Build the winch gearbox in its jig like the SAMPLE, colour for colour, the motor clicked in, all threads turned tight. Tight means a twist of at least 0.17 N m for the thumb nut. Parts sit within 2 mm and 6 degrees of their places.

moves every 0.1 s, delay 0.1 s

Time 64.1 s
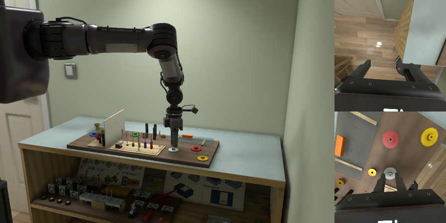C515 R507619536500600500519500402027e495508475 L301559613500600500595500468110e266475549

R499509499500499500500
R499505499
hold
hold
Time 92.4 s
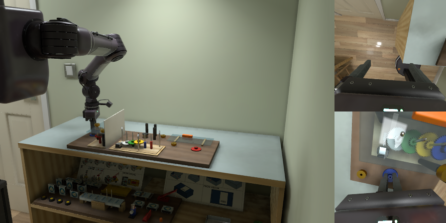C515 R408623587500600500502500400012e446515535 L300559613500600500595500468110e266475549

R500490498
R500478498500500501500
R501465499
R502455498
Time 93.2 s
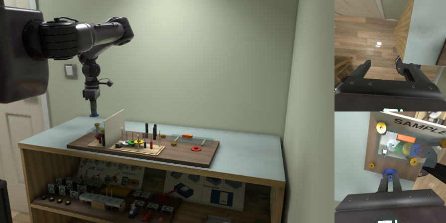C515 R413592583500600500502500400012e458497529 L300559613500600500595500468110e266475549

R539473472e534481473
R543481468e532478469
R544489467e531482466
R544493467
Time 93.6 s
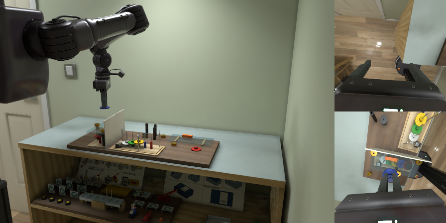C515 R431584571499600500502500400012e473488515 L300559613500600500595500468110e266475549

R544497467
R545500467
R545503467
R545505466
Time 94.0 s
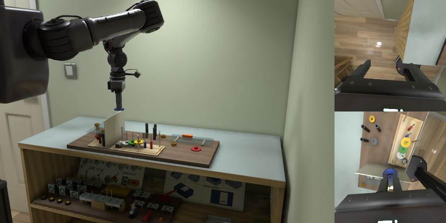C515 R451583557499600500502500400012e486489496 L300559613500600500595500468110e266475549

R544509467
R542513468
R538520472
R532525476
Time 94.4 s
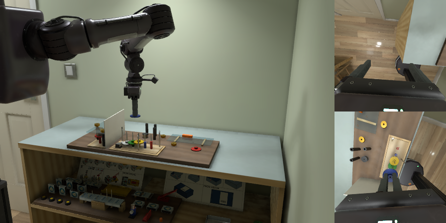C515 R467588545499600500502500400012e492493482 L300559613500600500595500468110e266475549

R522528483
R512527490
R505521496
R501514498
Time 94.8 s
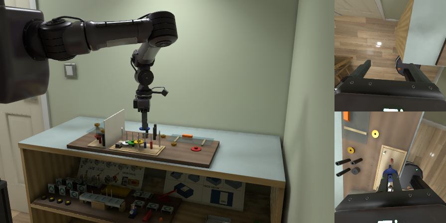C515 R476600539499600499502499400012e495499474 L301559613500600500595500468110e266475549

R500507498e500506503
hold
R499499499
hold
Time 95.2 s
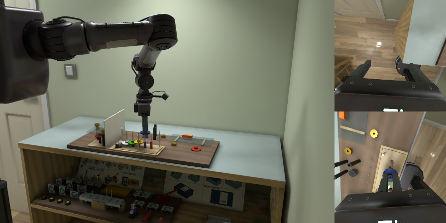C515 R476603538499600500502500400012e495501475 L300559613500600500595500468110e266475549

hold
hold
R499500500
hold
hold
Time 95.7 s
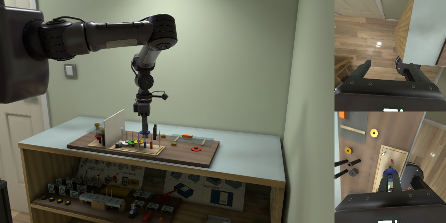C515 R476603539499600500502500400012e495501475 L300559613500600500595500468110e266475549

R499499499
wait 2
R501502499
R501506499501500499500e500507502
R500512499e500509504
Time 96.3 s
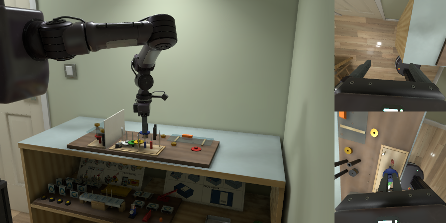C515 R476604539500600500502500400012e495501475 L300559613500600500595500468110e266475549

R500516499e499509508
R500518499
R500517499
R500511499
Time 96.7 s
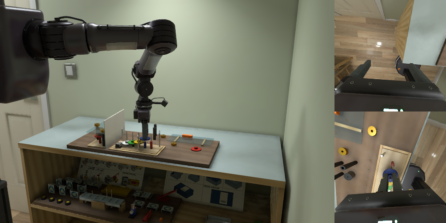C515 R476611539500600500502500400012e495505477 L300559613500600500595500468110e266475549

R500505499500500500510
R500501498500500500509
hold
hold
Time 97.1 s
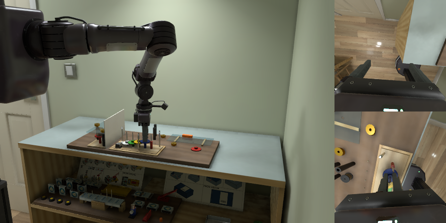C515 R476614539500600500502500400012e495506478 L300559613500600500595500468110e266475549

hold
hold
hold
hold
R500491499
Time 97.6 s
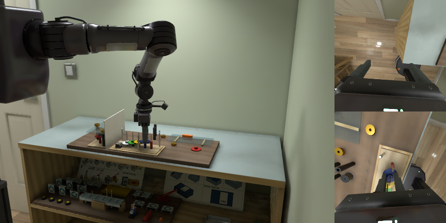C515 R476614539500600500502500400021e495506478 L300559613500600500595500468110e266475549

R501481499
R507470499499502500500
R516464499499505500505
R530468499500508500500
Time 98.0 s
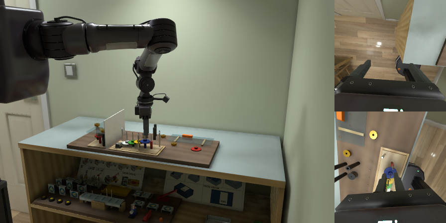C515 R478604539500600500499500400021e495504475 L300559613500600500595500468110e266475549

R541476498500511500500
R548485498500513501500
R551492499500513500500e499496503
R551498498500513500500
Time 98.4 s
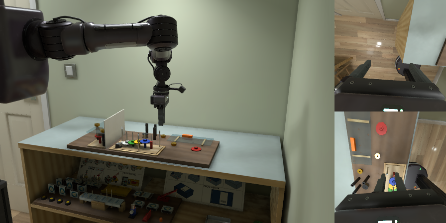C515 R497595539499600500482500402026e495502469 L300559613500600500595500468110e266475549

R550501499500513499500
R549508498500514499500
R546515499500513499500
R539526498500511500500
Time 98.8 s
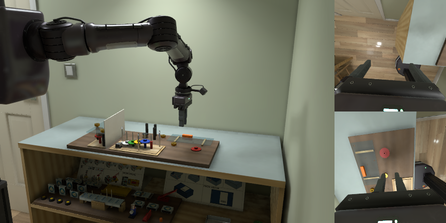C515 R522598539499600500460500408026e495503475 L301559613500600500595500468110e266475549

R531534499500508500500
R519535499500505499500
R509532499
R502524499500501499500
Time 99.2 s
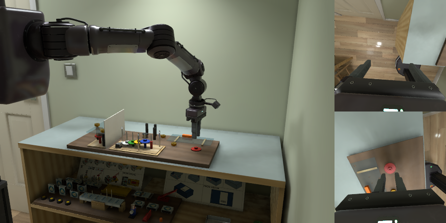C515 R531612539499600499453499412026e494508482 L301559613500600500595500468110e266475549

R499515499
R499507499
hold
hold
